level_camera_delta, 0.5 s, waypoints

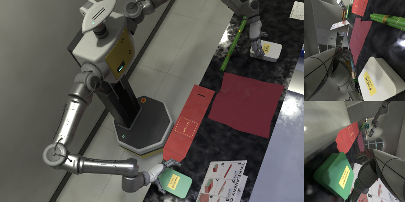R -137 1368 260, 59 76 -29, 48 -4 88, 104, tips 7 -23 126, 25 125 127, 7 126 127, -11 126 123. L 423 1353 994, 59 76 -28, 38 4 93, 104, tips 7 23 126, 25 -125 127, 7 -126 127, -11 -127 123. Base. Camera 1451, -15 88 45, 99 17 0

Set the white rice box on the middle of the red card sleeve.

R499505499500500501500t500499500i500500500 L515519525501500501500t500500500i500500500m500499500 B500500500
